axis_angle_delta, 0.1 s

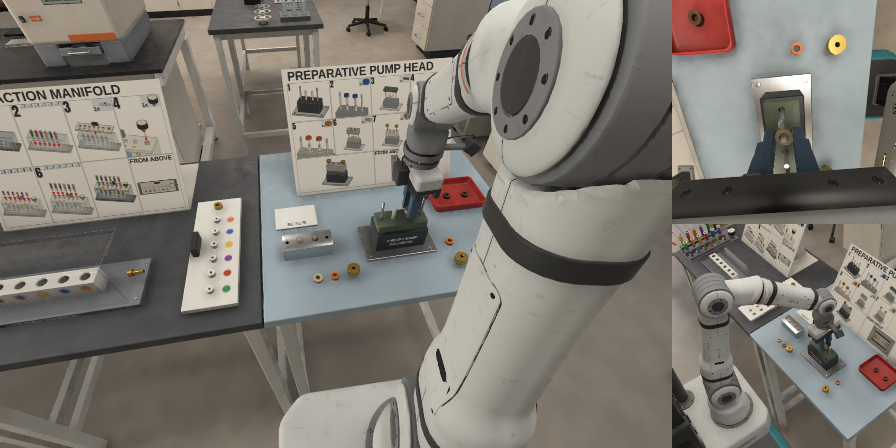R 449 -78 954, 0 -1 -100, -100 -4 0, 20. Camera 2 139 1423, 67 -9 -74, -14 -99 0

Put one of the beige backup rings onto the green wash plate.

position: 0.0 0.0 -1.2; rotation: 0.10 -0.98 0.20 0.1; gripper: 1.6
